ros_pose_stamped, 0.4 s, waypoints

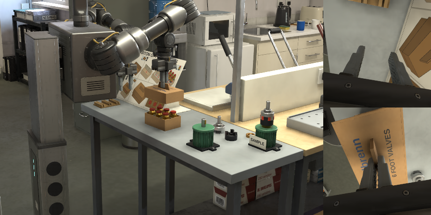R 436 27 198, 0 -1 -100, 97 25 -1, 5. L 380 361 112, 0 0 -100, 99 15 0, 45. Base. Camera -532 -1959 754, 42 86 -29, 90 -43 1
right_pose: {position: {x: 0.4362, y: 0.0274, z: 0.1983}, orientation: {x: 0.612, y: 0.791, z: -0.005, w: 0.001}}
right_gripper: {position: 0.0049}
left_pose: {position: {x: 0.3800, y: 0.3611, z: 0.1115}, orientation: {x: -0.654, y: -0.757, z: 0.000, w: 0.000}}
left_gripper: {position: 0.0449}
base: {forward: 0.0000, left: 0.0000, turn_left: 0.000}

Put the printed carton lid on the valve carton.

right_pose: {position: {x: 0.4359, y: 0.0383, z: 0.1566}, orientation: {x: 0.610, y: 0.793, z: 0.000, w: 0.000}}
right_gripper: {position: 0.0000}
left_pose: {position: {x: 0.3802, y: 0.3602, z: 0.1118}, orientation: {x: -0.654, y: -0.757, z: 0.000, w: 0.001}}
base: {forward: -0.0001, left: 0.0000, turn_left: 0.000}
